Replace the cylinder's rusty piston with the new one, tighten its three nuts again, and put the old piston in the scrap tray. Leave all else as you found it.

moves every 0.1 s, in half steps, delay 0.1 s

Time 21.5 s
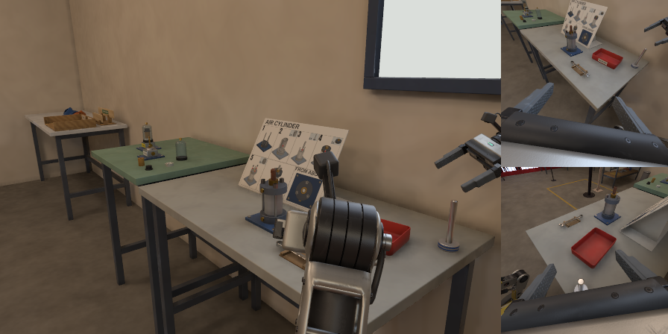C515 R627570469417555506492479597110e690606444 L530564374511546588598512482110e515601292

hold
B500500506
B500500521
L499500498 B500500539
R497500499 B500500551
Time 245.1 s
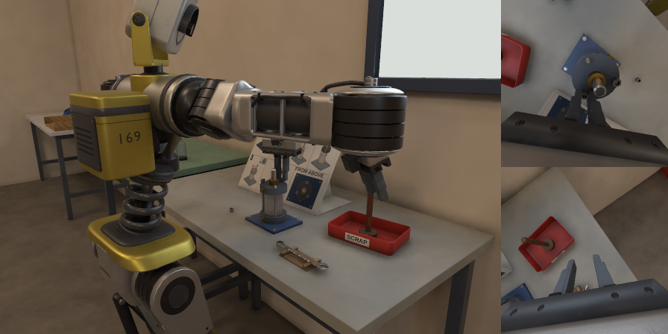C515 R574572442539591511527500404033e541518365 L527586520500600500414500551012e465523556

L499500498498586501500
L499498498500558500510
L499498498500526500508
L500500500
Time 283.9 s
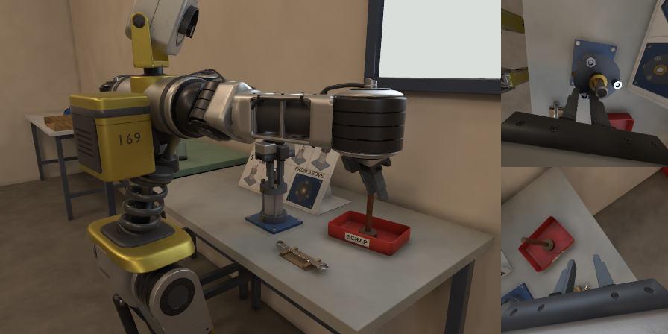C515 R574572442539591511527500404033e541519365 L521586506500600500584500555021e468515553

hold
hold
hold
L499500498500508500500
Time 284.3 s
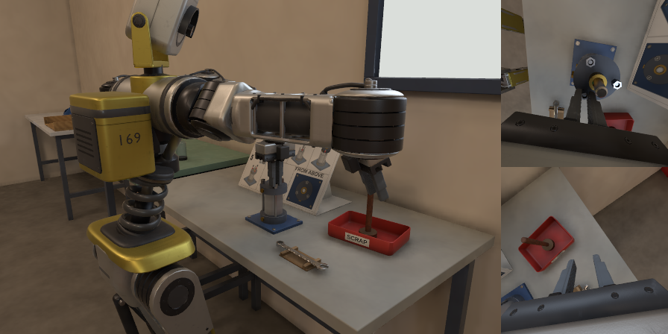C515 R574572442539591511527500404033e541519365 L521586506500600500584500555012e468515553

L499500498500550500500
L499500498500592500500
L499500498500612500500
L499500498500616500500
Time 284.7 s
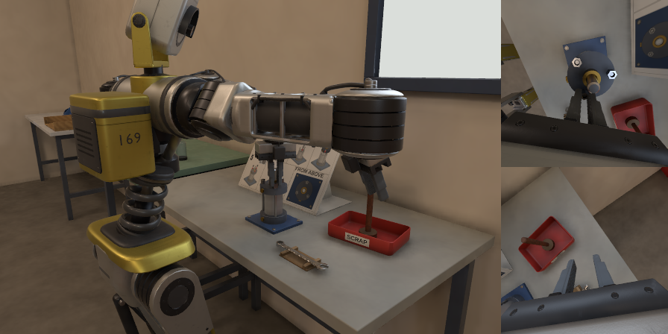C515 R574572442539591511527500404033e541519365 L521586506500600500597500522012e468515553

L499500498500618500500
L499500498500618500500e500496500
L499500498500618500500
L499500498501618502500
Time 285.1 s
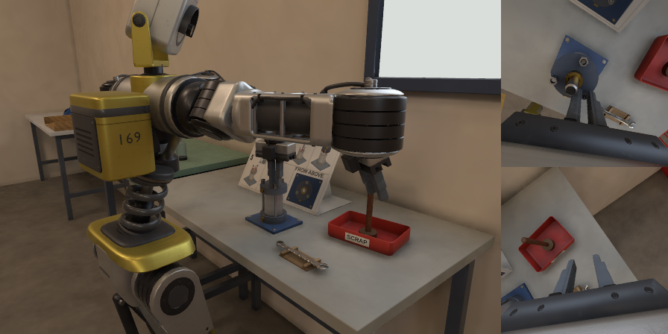C515 R574572442539591511527500404033e541519365 L521586506501600500573500431012e468516553

L499500498501618502500
L499500498498616501500
L499500498498616501500
L499500498500618500500
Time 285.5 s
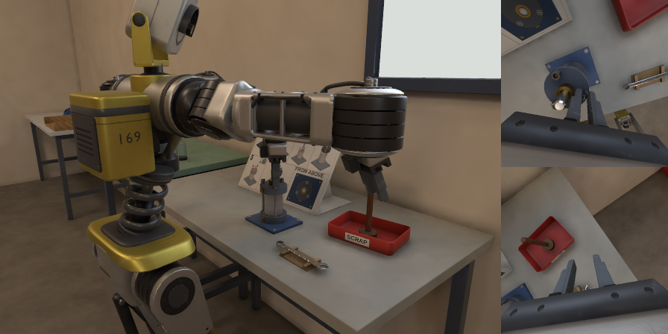C515 R574572442539591511527500404033e541518365 L521586506500600500505500400012e468517553

L499500498500618500500
L499500498500616500500
L499500498500616500500
L500500500500616500500
